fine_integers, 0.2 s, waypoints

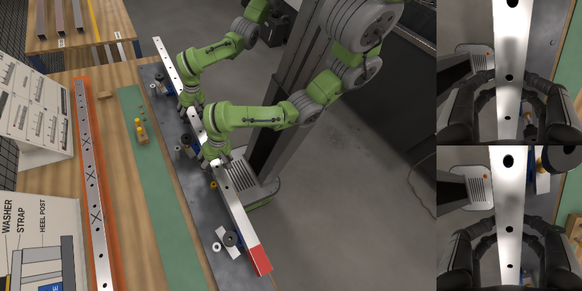R 373 -47 97, 0 0 -100, 100 0 0, 33, tips 18 -24 146, 18 25 146, -18 25 146, -18 -24 146. L 377 188 94, 0 0 -100, 100 0 0, 33, tips 18 24 145, 18 -25 146, -18 -25 146, -18 24 145. Base. Camera 560 503 752, -29 -48 -83, -91 41 8
37309,-4686,9731,-22245,-22176,-55,3304,1834,-2392,14564,1842,2512,14589,-1842,2472,14617,-1842,-2434,14555,37731,18813,9443,-22234,-22183,49,3297,1800,2410,14545,1842,-2488,14587,-1842,-2531,14575,-1842,2383,14544,0,0,0

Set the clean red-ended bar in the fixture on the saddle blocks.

37431,-4660,10094,-22138,-22244,-58,1805,1832,684,13074,1842,-1782,12206,-1842,-1820,12219,-1842,1752,12259,37847,18808,9415,-22207,-22206,-75,1798,1809,-633,13047,1842,1804,12216,-1842,1772,12173,-1842,-1717,12343,-23,-6,0
